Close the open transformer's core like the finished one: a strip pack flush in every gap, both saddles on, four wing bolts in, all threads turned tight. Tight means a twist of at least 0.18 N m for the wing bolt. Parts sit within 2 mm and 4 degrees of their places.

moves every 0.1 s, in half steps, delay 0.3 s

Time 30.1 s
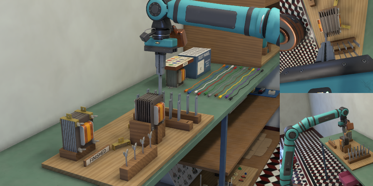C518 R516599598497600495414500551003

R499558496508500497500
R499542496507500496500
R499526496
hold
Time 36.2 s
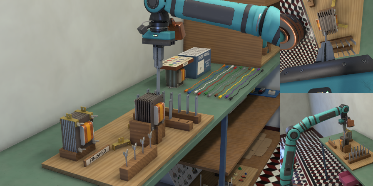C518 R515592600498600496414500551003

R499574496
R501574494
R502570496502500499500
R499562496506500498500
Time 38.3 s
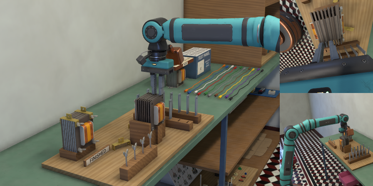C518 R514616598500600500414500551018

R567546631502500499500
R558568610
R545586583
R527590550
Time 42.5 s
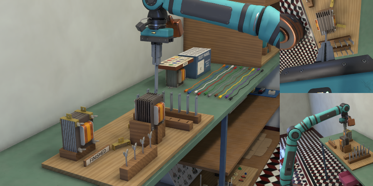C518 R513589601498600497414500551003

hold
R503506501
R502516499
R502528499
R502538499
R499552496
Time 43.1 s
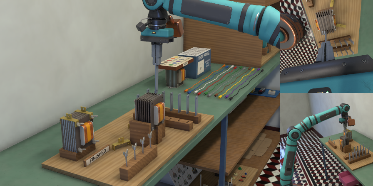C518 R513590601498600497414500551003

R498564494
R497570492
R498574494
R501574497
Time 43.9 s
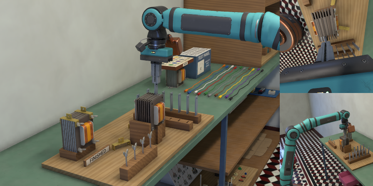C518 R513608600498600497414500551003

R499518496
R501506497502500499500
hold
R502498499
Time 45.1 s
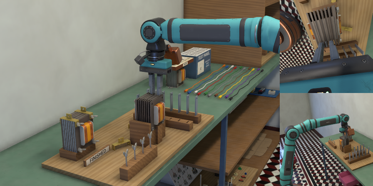C518 R512617599500600500414499551018

R516478562
R525502604
R533528637
R537546647
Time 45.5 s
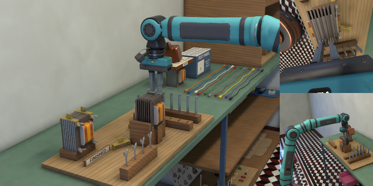C518 R513613602500600500414500551018

R532566626
R526584596
R518588558
R509578528
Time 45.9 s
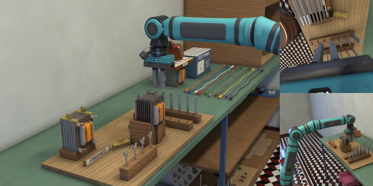C518 R517618621500600500414500551018

R505552511
hold
hold
hold
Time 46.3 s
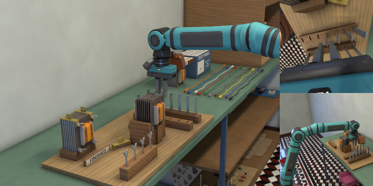C518 R519631631500600500414500551018

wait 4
R501498497
hold
hold
R501496497500500500482
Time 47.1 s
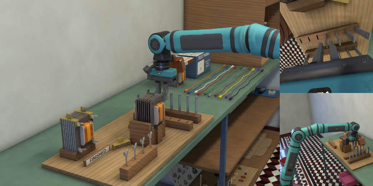C518 R519634631500600500414500551018

hold
hold
R502498499
R502484499
R502458499
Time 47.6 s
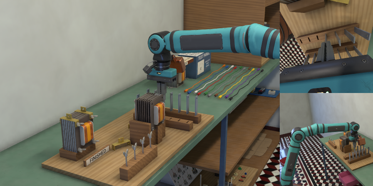C518 R519634631500600500414500551003

R502420499
R501382497
R500350493
R498326487
R495320467
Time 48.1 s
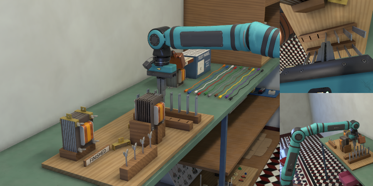C518 R519627631500600500414500551003

R487324441498500501500
R476354405497500502500
R467398365493500504500
R464448358
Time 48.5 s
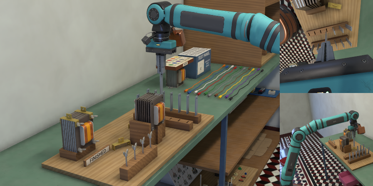C518 R518602628500600500414500551003

R471492379495500503500
R481514419
R491518458496500501500
hold
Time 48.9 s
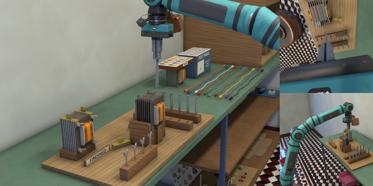C518 R514586610498600498414499551003

hold
hold
hold
hold
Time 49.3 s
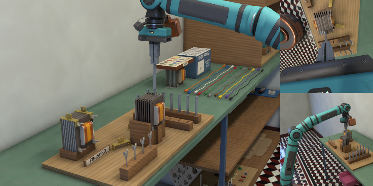C518 R511589602498600496414500551003

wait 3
R503506501
R504516499499500503500
R504530499
R502538499
R499552496
R497564492
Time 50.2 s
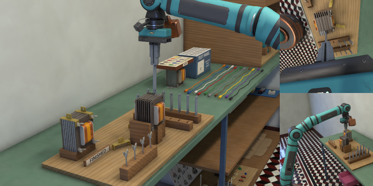C518 R512590602498600496414500551003

R497572492
R498574494
R501572497
R501570497502500499500
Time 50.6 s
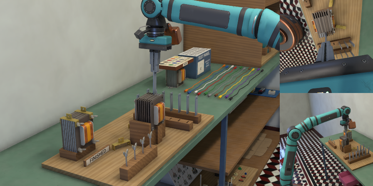C518 R511598602497600496414499551003

R502562496505500497500
R501554494507500496500
R501534494
hold
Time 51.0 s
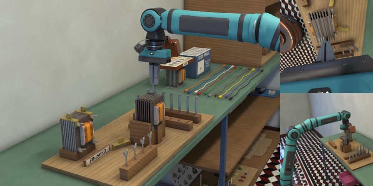C518 R511609601497600496414499551003

hold
R502500499
hold
hold
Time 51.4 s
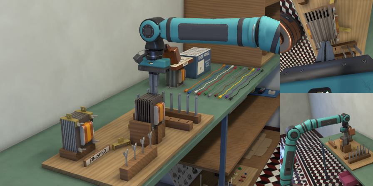C518 R511616601499600499414500551003

hold
R502498499500500500515
hold
hold
hold
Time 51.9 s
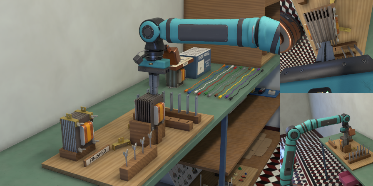C518 R511617601499600499414500551003

R503494501
R502478511
R504466527
R504476570
R504500613502500499500
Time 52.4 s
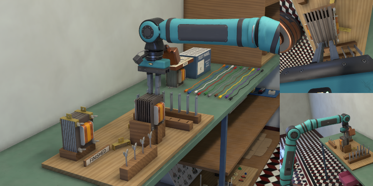C518 R511617601499600499414500551018

R505526649
R504544662
R505564642503500501500
R505584610
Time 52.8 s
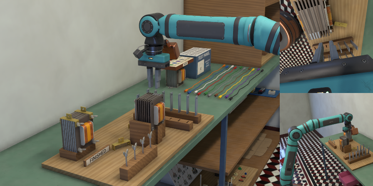C518 R511614611499600499414500551018

R504590567
R504582534
R502554513
hold
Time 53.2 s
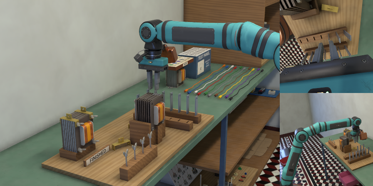C518 R511624633499600499414500551018

R502510499
hold
hold
hold
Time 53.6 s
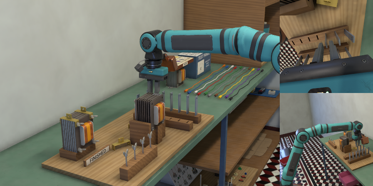C518 R511633636499600500414499551018

hold
hold
hold
R499496498
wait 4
R502498499500500500482
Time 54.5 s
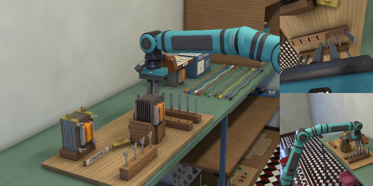C518 R511634635499600500414499551018

hold
hold
hold
R502482499
R502458499
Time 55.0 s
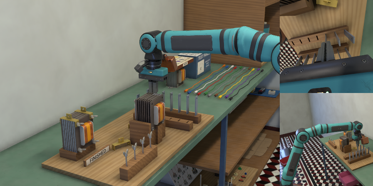C518 R511634635499600500414499551003

R502418499
R502378496
R502344489
R503322479
R501318456
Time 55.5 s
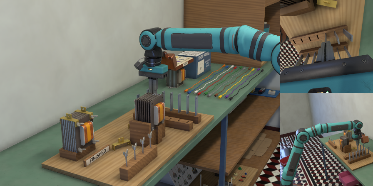C518 R511629636499600500414499551003

R500326425498500501500
R497358386496500501500
R494402349492500503500
R496452345492500503500
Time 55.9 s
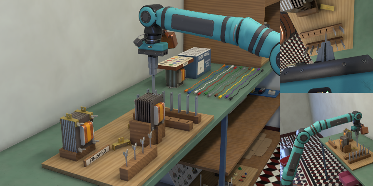C518 R511604633499600500414499551003

R498494369493500504500
R499516413
R500518454
hold
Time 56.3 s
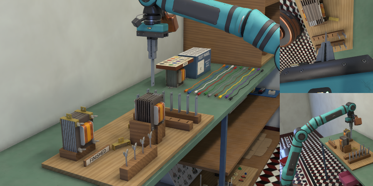C518 R510587614498600498414500551003

hold
hold
hold
hold
